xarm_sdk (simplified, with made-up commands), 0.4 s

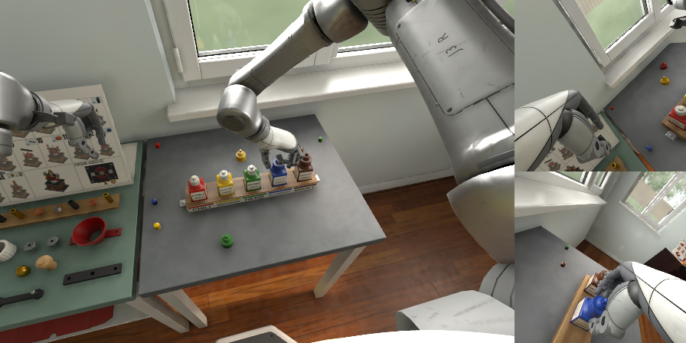R 573 -182 112, 0 0 -100, -10 -100 0, 42, tips 14 21 134, 26 80 135, 7 80 135, -11 43 71. L 598 242 250, 0 0 -100, -98 21 0, 13, tips 15 -30 134, 16 -71 135, 7 -47 80, -11 -44 71. Base. Head -13 51. Camera 130 -15 656, 61 -14 -78, -23 -97 0
right.set_servo_cartesian([572.7, -182.0, 112.3, -179.8, 0.1, -5.7])
right.set_gripper_position(347)
right.move_thumb(13.7, 21.2, 134.4)
right.move_index(25.8, 79.9, 135.1)
right.move_middle(7.0, 79.6, 135.0)
right.move_ring(-10.6, 43.4, 71.4)
left.set_servo_cartesian([598.3, 242.1, 249.9, 179.9, -0.3, -101.9])
left.set_gripper_position(103)
left.move_thumb(15.2, -30.2, 134.3)
left.move_index(16.1, -71.2, 135.4)
left.move_middle(7.2, -46.7, 79.9)
left.move_ring(-10.7, -43.5, 71.1)
base.move(0.0, 0.0, 0.0)
head.move(-13.1, 51.0)

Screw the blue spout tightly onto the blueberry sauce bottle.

right.set_servo_cartesian([573.9, -181.7, 112.7, -179.8, -0.1, 45.3])
right.set_gripper_position(328)
right.move_thumb(13.7, 24.2, 133.4)
right.move_index(25.8, 78.9, 135.2)
right.move_middle(7.0, 78.6, 135.0)
right.move_ring(-10.6, 43.4, 71.5)
left.set_servo_cartesian([598.3, 241.4, 250.1, 179.9, -0.3, -101.9])
left.set_gripper_position(105)
left.move_thumb(15.3, -30.0, 134.3)
left.move_index(16.7, -70.5, 135.8)
left.move_middle(7.1, -46.6, 79.9)
left.move_ring(-10.7, -43.5, 70.4)
base.move(0.0, -0.1, 0.0)
